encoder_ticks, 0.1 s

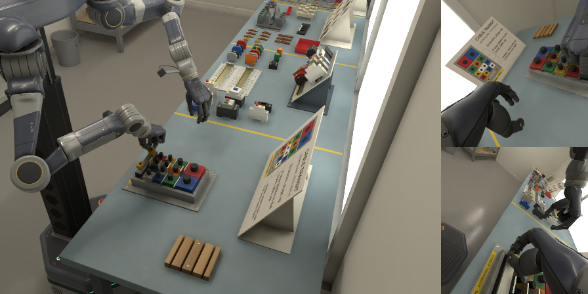R joints 53 48 -97 109 68 -65 -33, 347 -29 84, 0 1 -100, 7 100 1, 0, tips 25 48 118, 22 53 123, 7 61 124, -10 43 56, -22 42 51. L joints 61 80 -107 114 53 -46 36, 447 152 131, 0 -1 -100, -86 50 0, 36, tips 14 -22 124, 24 -72 126, 6 -72 126, -10 -40 66, -21 -39 59. Torso joints 636. Base. Camera 877 -953 960, -22 74 -63, 95 32 5
2646,2592,947,3289,2819,1303,1671,0,25,48,118,22,53,123,7,61,124,-10,43,56,-22,42,51,2747,2960,830,3348,2651,1522,2456,36,14,-22,124,24,-72,126,6,-72,126,-10,-40,66,-21,-39,59,636,0,0,2048

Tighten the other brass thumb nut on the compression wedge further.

2651,2594,948,3288,2819,1300,1670,8,15,29,124,23,57,124,7,65,125,-10,43,56,-21,41,51,2744,2959,831,3348,2650,1520,2458,36,15,-22,124,24,-72,126,6,-72,126,-10,-40,66,-21,-39,59,636,0,0,2048
